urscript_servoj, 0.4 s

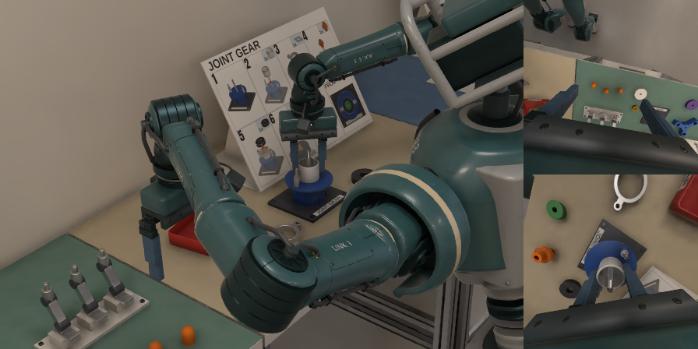R joints 103 32 -107 94 -79 80 -77, 486 -137 83, -1 0 -100, 70 71 0, 43. L joints 23 110 1 120 119 -102 29, 291 395 252, 0 0 -100, 0 100 0, 110. Torso joints 361. Base. Camera -476 1090 964, 58 -65 -50, -76 -65 -4
servoj([1.7986, 0.5670, -1.8659, 1.6349, -1.3810, 1.3919, -1.3455]) # right
rq_move(156) # right
servoj([0.4062, 1.9138, 0.0168, 2.0906, 2.0732, -1.7739, 0.5042]) # left
rq_move(0) # left
set_torso([0.361])
set_base([0.000, 0.000, 0.0000])

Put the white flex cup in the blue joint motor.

rq_move(124) # right
set_base([0.000, 0.000, 0.0001])
